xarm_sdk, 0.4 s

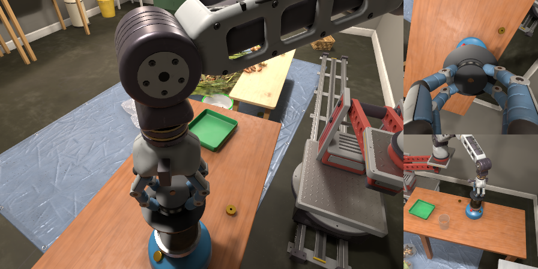R 769 -537 980, -1 -1 -100, -43 90 -1, 41, tips 19 -29 146, 18 29 146, -18 28 146, -18 -29 146. Camera 956 -406 1337, -67 -28 -69, -40 92 1
arm.set_servo_cartesian([769.1, -537.1, 979.6, -179.5, -0.6, -154.5])
arm.set_gripper_position(279)
arm.move_thumb(18.8, -28.9, 145.7)
arm.move_index(18.4, 28.5, 145.9)
arm.move_middle(-18.4, 28.4, 145.6)
arm.move_ring(-18.4, -28.6, 145.8)

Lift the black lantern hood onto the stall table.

arm.set_servo_cartesian([744.8, -544.3, 1025.9, -179.7, -0.6, -156.8])
arm.set_gripper_position(181)
arm.move_thumb(18.4, -16.5, 142.3)
arm.move_index(18.4, 10.1, 140.7)
arm.move_middle(-18.4, 10.9, 140.6)
arm.move_ring(-18.4, -9.9, 140.3)
